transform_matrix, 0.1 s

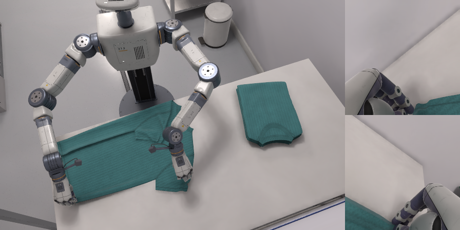R 756 -388 41, 18 4 -98, 98 3 18, 0, tips 15 41 124, 23 52 126, 8 52 126, -13 47 122, -28 49 109. L 760 122 83, 18 3 -98, -97 -13 -19, 0, tips 12 -48 120, 23 -46 124, 2 -51 125, -13 -51 122, -27 -53 110. Base. Camera 1083 70 1333, -46 5 -89, 19 98 -4
right matrix: -0.039 0.983 0.181 0.756 0.999 0.033 0.037 -0.388 0.030 0.182 -0.983 0.041; gripper: 0.000; thumb: 0.015 0.041 0.124; index: 0.023 0.052 0.126; middle: 0.008 0.052 0.126; ring: -0.013 0.047 0.122; little: -0.028 0.049 0.109
left matrix: 0.138 -0.973 0.183 0.760 -0.990 -0.134 0.035 0.122 -0.009 -0.186 -0.982 0.083; gripper: 0.000; thumb: 0.012 -0.048 0.120; index: 0.023 -0.046 0.124; middle: 0.002 -0.051 0.125; ring: -0.013 -0.051 0.122; little: -0.027 -0.053 0.110
base: 0.000 0.000 0.000

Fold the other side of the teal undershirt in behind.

right matrix: -0.039 0.983 0.181 0.756 0.999 0.033 0.036 -0.388 0.030 0.183 -0.983 0.041; thumb: 0.021 0.080 0.102; index: 0.018 0.027 0.114; middle: 0.005 0.039 0.120
left matrix: 0.138 -0.974 0.179 0.760 -0.990 -0.134 0.035 0.122 -0.010 -0.182 -0.983 0.083; thumb: 0.010 -0.038 0.122; index: 0.026 -0.056 0.127; middle: 0.002 -0.058 0.127; ring: -0.013 -0.058 0.122; little: -0.028 -0.057 0.110
